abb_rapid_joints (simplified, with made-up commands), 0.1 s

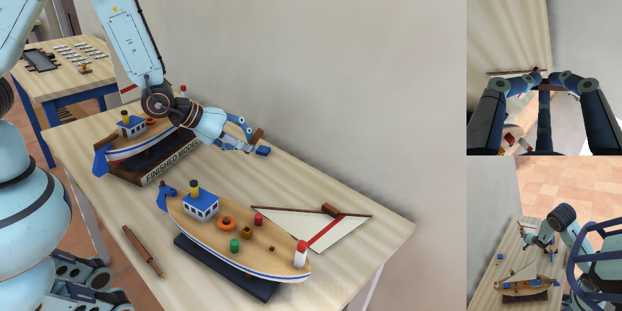R joints 30 26 131 -2 -39 26, 469 -285 168, 70 -42 -58, 28 -58 77, 16, tips 0 -13 145, 11 8 145, -18 10 149. Torso joints 278. Base. Camera -12 -799 614, 53 63 -57, 76 -65 -1
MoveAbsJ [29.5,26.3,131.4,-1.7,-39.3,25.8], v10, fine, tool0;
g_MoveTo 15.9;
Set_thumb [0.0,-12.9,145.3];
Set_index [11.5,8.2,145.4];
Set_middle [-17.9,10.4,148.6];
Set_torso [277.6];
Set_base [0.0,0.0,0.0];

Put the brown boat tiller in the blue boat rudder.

MoveAbsJ [29.6,26.4,131.3,-2.0,-39.3,26.0], v100, fine, tool0;
g_MoveTo 0.8;
Set_thumb [0.0,-9.9,144.4];
Set_index [8.4,9.8,144.4];
Set_middle [-10.6,4.8,145.4];
Set_base [0.8,14.6,0.0];
